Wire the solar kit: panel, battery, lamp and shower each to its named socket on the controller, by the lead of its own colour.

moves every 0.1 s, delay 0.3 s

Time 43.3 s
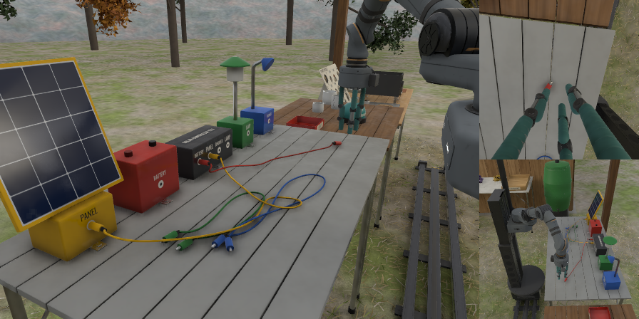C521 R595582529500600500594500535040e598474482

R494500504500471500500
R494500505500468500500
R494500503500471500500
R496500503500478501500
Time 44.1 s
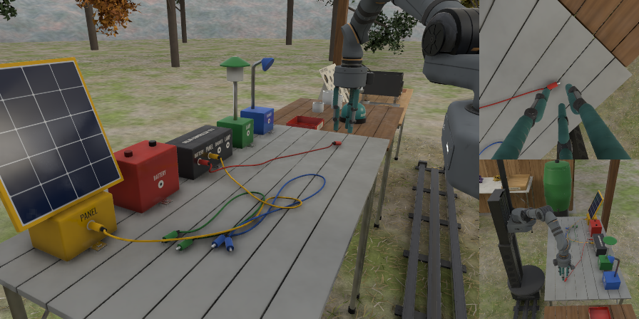C521 R591582531500600499557501582040e597476483

R498501498501491500494
R495502497501482500500
R493503497500474500500
R492503497500469500500
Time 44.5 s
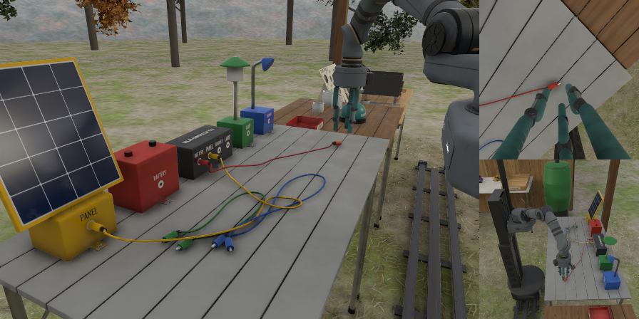C521 R591583531500600500552500586040e597475483

R492504496500467500500
R492504496500467500500
R492506496500470500500
R493510496500474500500
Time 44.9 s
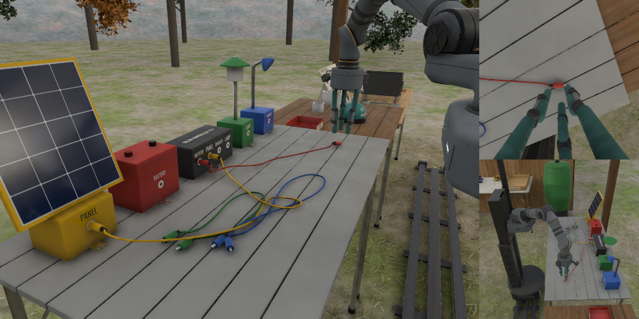C521 R587584529500600500504500600034e595475482

R496516497500483500500
R498520499500492500500
R499521500
R500520500
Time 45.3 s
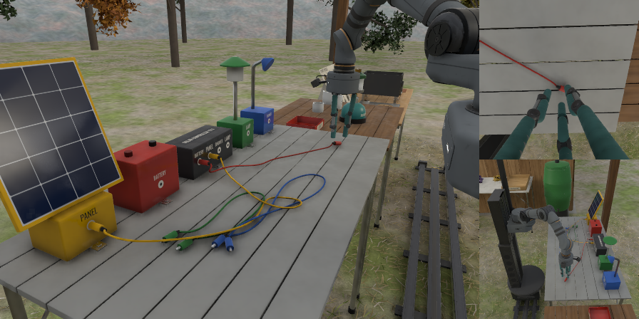C521 R585589527500600500472500596034e594477483

R500512500
R500504501500502500489
R498501502500511500500
R496501503500520500468
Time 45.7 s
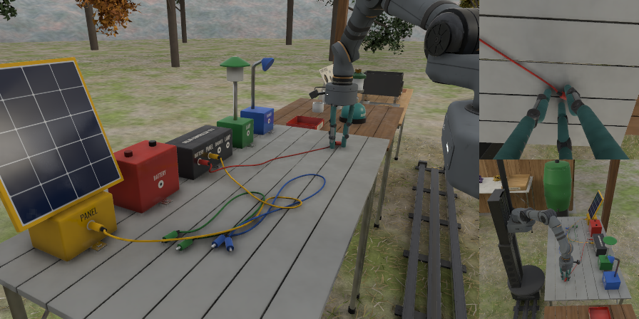C521 R585596527500600500470500596034e593482485

R497501502500515500500
hold
R500501500500501500500
hold
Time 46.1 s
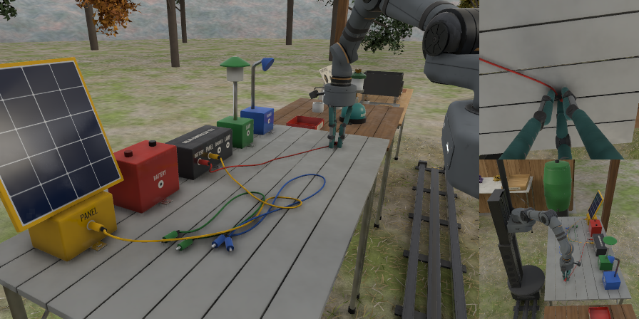C521 R583597528500600500489500599017e592483485

hold
hold
hold
R500486500
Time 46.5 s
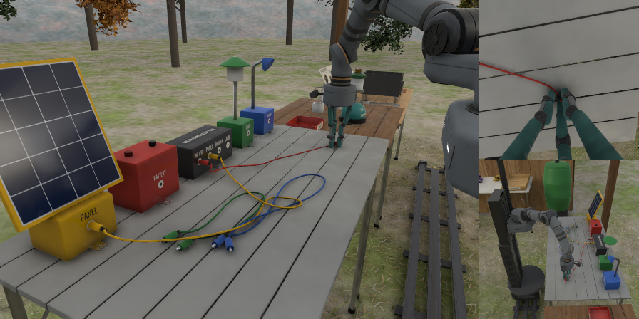C521 R583597528500600500490500600016e592483486

R497471498500498500500
R488466487500493500500
R477470474500487500500
R465482464499481499500e481474478
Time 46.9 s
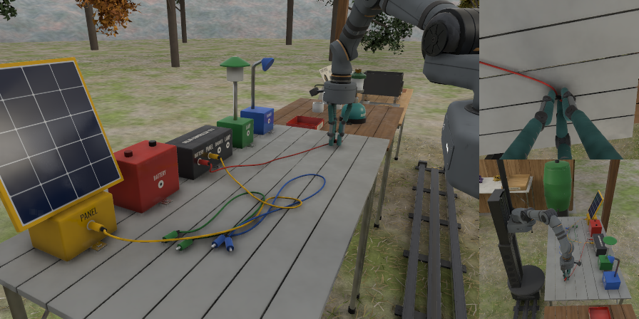C521 R583591528500600501489499599016e592479484

R459494456499477499500
R458500453499476500500
R457501453499475501500
R456500453499475500500
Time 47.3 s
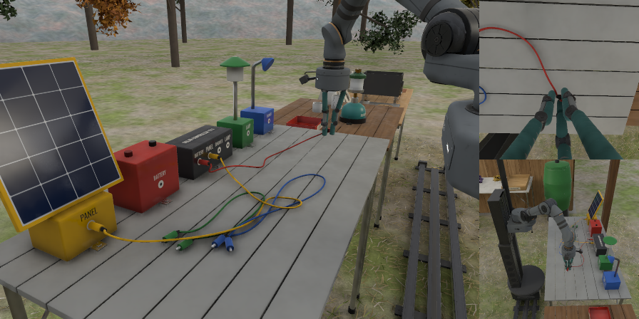C521 R569582513500600501463499593016e584467474

R456500453499475500500
R457500453499476500500
R457500454499476500500
R457500454499475500500
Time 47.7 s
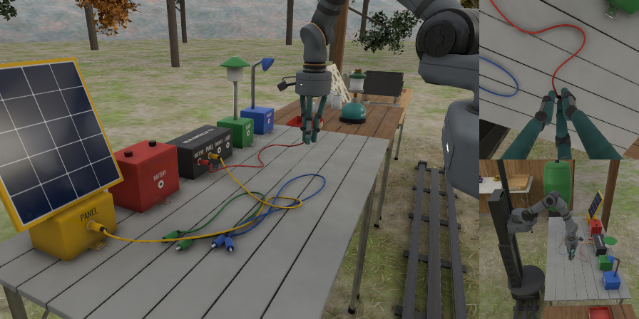C521 R550582492500600501431499572016e570461463

R457500453499475500500
R457500454500476501500
R457500454500476501500
R457500453499475500500
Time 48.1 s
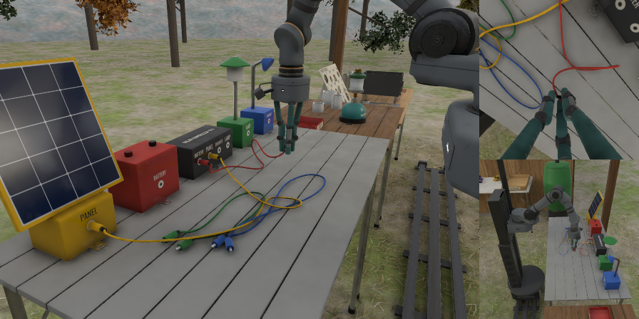C521 R529582469500600500407500537016e556460450

R457500454499475500500
R457500454499476500500
R457500453500476500500
R457500453500475501500
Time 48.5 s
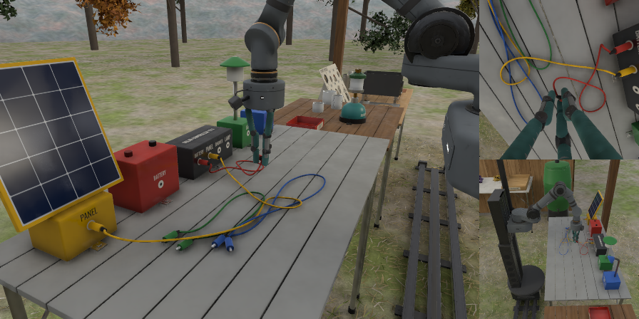C521 R510582448500600500400500499016e542460436

R457500454499476501500
R457502459499477501500
R457503467500480501500
R462505482500487501500
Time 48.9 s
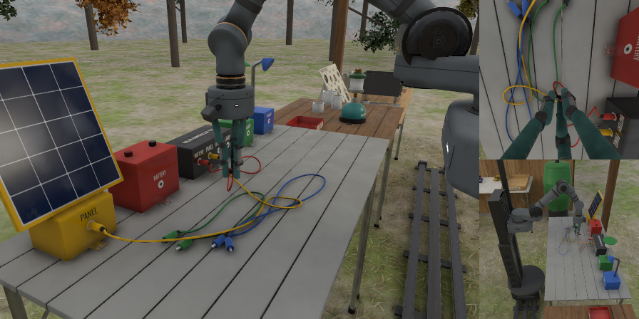C521 R493582430500600500406500467016e530464421

R471506496500493501500
R484504502
hold
hold
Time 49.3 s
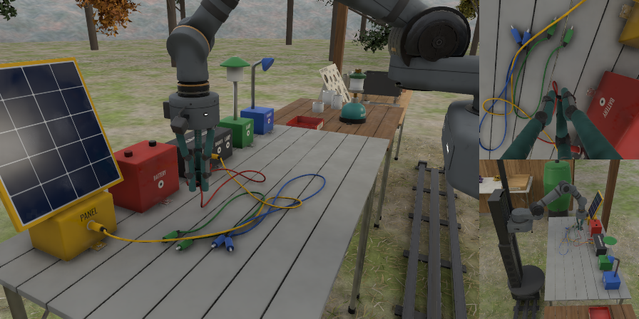C521 R477584420501600500415501447016e521472414

R501499500500500500500
hold
hold
R500500500
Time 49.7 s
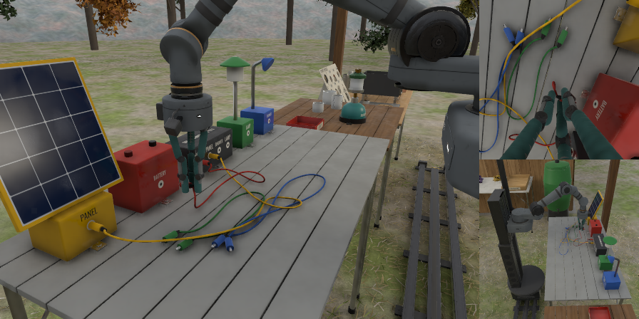C521 R476585421500600500415500447016e520473414

hold
hold
R491504504500495500500
R482506509500491500500
R481506509500493500500
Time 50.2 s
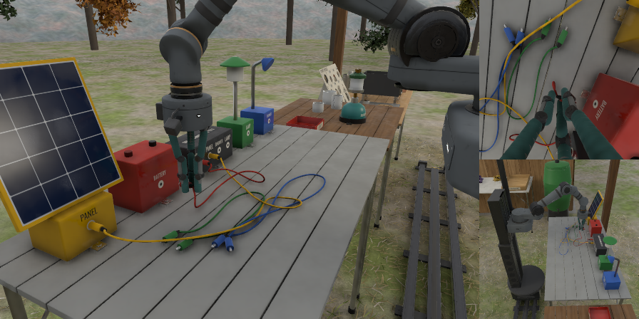C521 R475585421500600500416500446016e520473414

R484504507500496500500
R488501506
R490500506
R491501506
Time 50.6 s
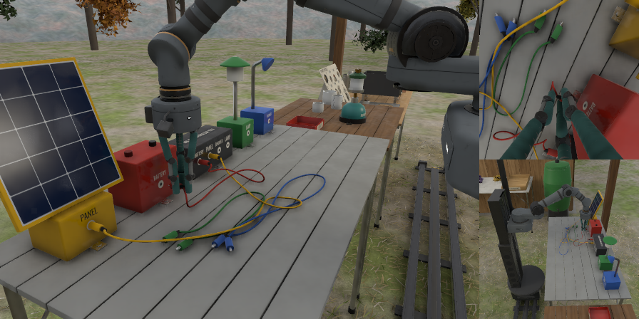C521 R468587424501600500421500438016e516480415

R492502504500500501500
R493502504
R492502505
hold
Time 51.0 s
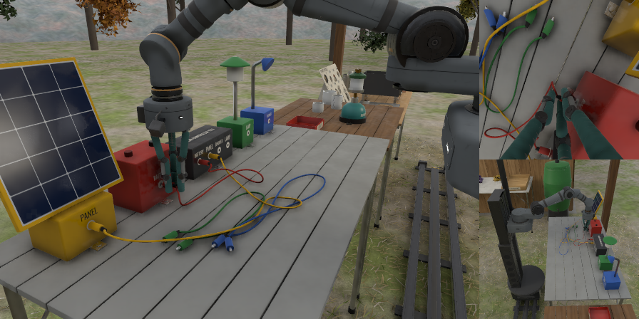C521 R465587426500600499421500438015e514484416

hold
hold
R491501505
R488501506
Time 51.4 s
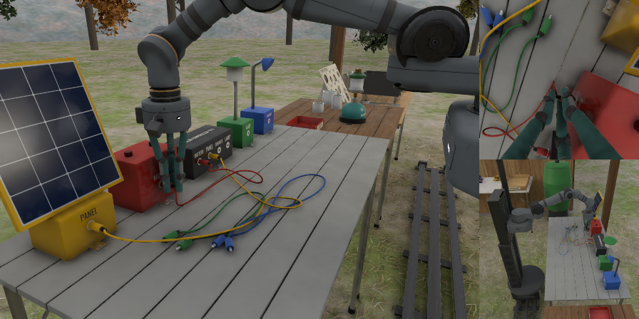C521 R464588427501600499421500438015e513486416

hold
hold
R491500505
R492500504
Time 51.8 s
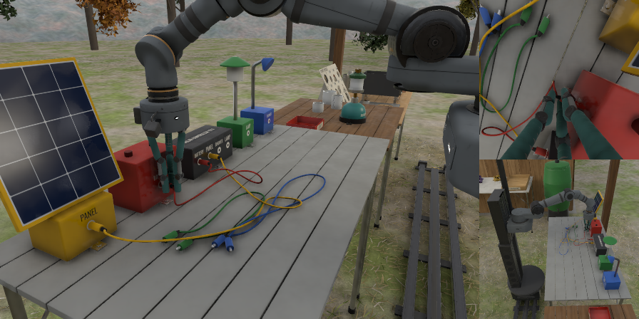C521 R463588427501600499421500439015e513488416

R497500502
R502500499
R503499498
hold
hold
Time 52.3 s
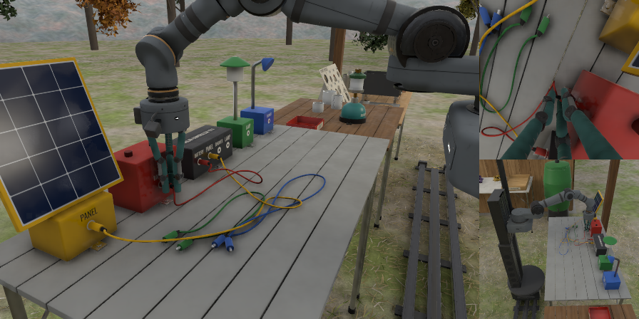C521 R463588427500600500421500438015e514485416

R503500498500500499512
hold
R501499499
hold
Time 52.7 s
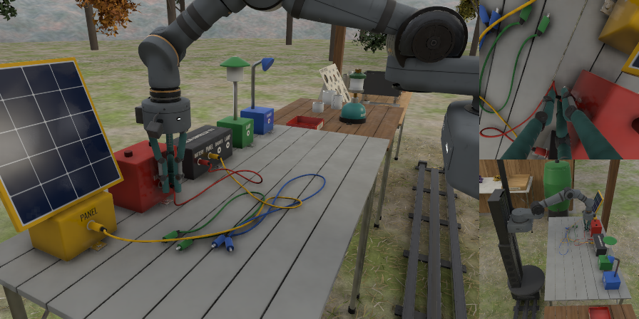C521 R464588427499600500421499438018e514485416

R501499500
R507492497
R513485492500498500500
R514486482500489500500e511481493
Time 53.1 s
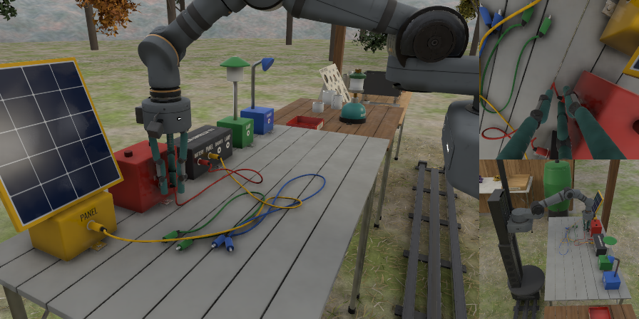C521 R464588427500600500421500438027e514484416

R512493473500480500500
R505498470500473499500
R498500470500469499513
R495501470500467499500
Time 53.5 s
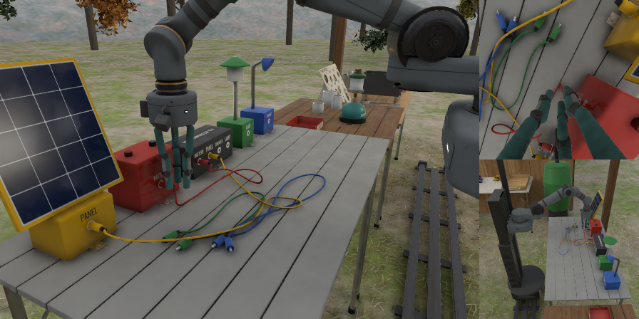C521 R469583421499600500429500430027e518476412

R494500470499467499500
R494500471499468500500
R495500471500467500500
R495500471500467500500
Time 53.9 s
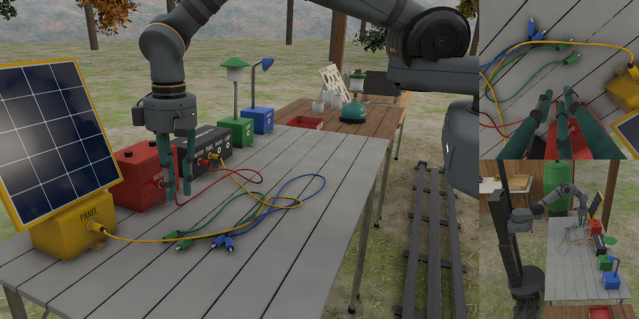C521 R468582408500600500469500405034e517476404

R494500472500469500500
R496500478500475500500
R497500483500481500500
R498500491499490500500
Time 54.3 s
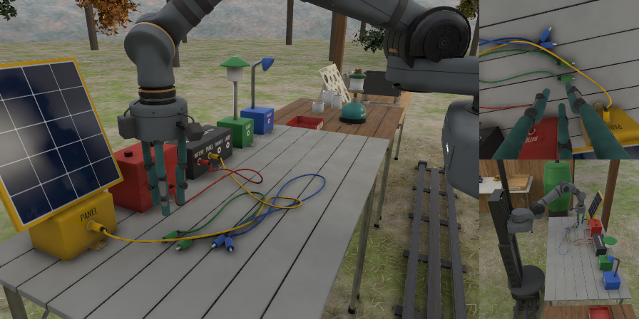C521 R466582395500600500519500402040e515477396

R499500497499497500500
R500500501
hold
hold
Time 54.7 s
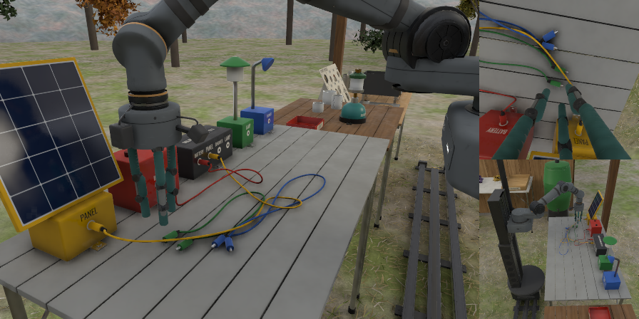C521 R465582389500600500541500409040e515478393

hold
R507509507500499500490
R513518514501498500500
R513522515500498500500
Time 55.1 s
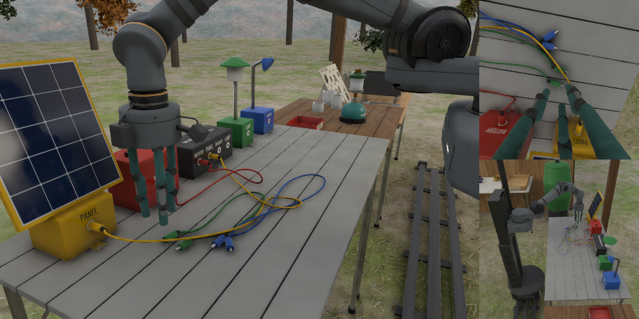C521 R465583389500600500541500409040e515478394

R510522510
R506522506
R502519502
R500511500
